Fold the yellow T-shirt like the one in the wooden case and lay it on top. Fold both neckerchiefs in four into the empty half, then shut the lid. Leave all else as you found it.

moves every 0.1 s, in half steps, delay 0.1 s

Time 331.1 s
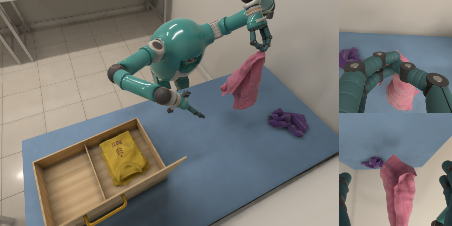C555 R542691400570563535456499590126t500425645i512574646m488574646e447673427 L609631430535563430410502457000t500501641i512498643m488494645e635629517

R500500497 L496494495
hold
hold
hold
hold
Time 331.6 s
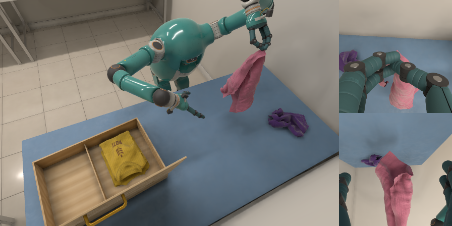C555 R542691399570562535456499590126t500425645i512574647m488574646e447673427 L608630429535562430410501456000t500501641i512498643m488494645e635628517

hold
hold
hold
hold
hold
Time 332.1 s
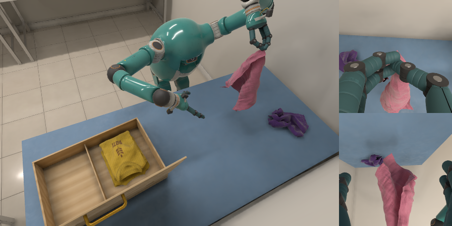C555 R542691399570562535456499590126t500425645i512574647m488574646e447673427 L608630429535562430410501456000t500501641i512498643m488494645e635628517

hold
hold
hold
hold
hold
